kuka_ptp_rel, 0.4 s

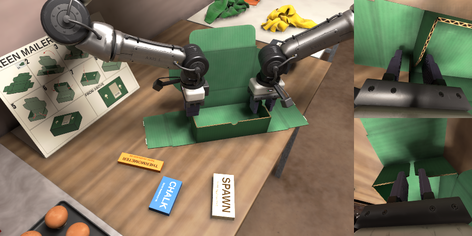R joints 37 39 -103 111 32 -69 3, 237 -151 876, -2 0 -100, -100 8 2, 24. L joints 53 20 -126 100 38 -58 -77, 257 83 847, 0 0 -100, -8 -100 0, 42. Torso joints 586. Base. Camera 883 -360 1476, -71 18 -69, 26 97 -1

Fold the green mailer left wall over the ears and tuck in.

R: GRIP(24.7)
L: PTP_REL {A1 -1.14, A2 -0.83, A3 -0.10, A4 -2.48, A5 -0.18, A6 1.23, A7 -0.52}
